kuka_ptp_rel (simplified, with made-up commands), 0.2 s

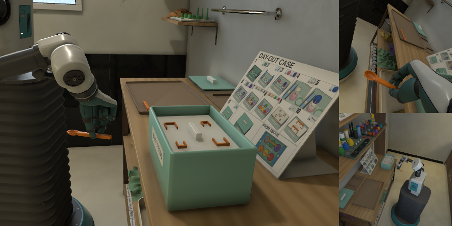R joints 13 62 111 96 -83 -51, 414 -344 861, 1 2 -100, 28 96 2, 8, tips 15 34 125, 24 56 126, 7 58 125, -10 42 58, -22 41 52. Torso joints 274. Base. Camera 616 -1070 1186, -1 94 -34, 100 3 4

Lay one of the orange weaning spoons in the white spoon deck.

PTP_REL {A1 5.65, A2 -2.08, A3 -2.14, A4 -3.62, A5 -1.88, A6 7.40}
GRIP(0.0)
